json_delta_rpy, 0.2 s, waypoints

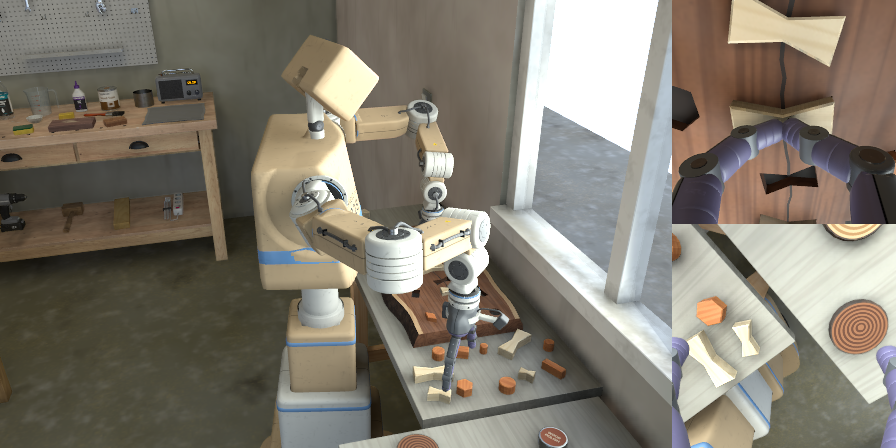R 300 -402 167, 0 0 -100, -50 -87 0, 126, tips 0 -74 146, 0 74 147. L 324 175 65, 2 0 -100, 95 31 2, 0, tips 0 6 144, 0 -7 145. Base. Camera 81 -1409 996, -2 89 -45, 100 0 -4

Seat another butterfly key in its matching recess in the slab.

{"right": {"position": {"x": 0.7, "y": 0.6, "z": 0.3}, "thumb": {"thumb_x": 0.0, "thumb_y": 0.1, "thumb_z": 0.1}, "index": {"index_x": 0.0, "index_y": -0.2, "index_z": 0.1}}, "left": {"position": {"x": -4.2, "y": 1.7, "z": -14.3}, "rotation": {"roll": 0.1, "pitch": 0.9, "yaw": -0.4}, "thumb": {"thumb_x": 0.0, "thumb_y": -9.4, "thumb_z": -3.5}, "index": {"index_x": 0.0, "index_y": 14.3, "index_z": -5.7}}}
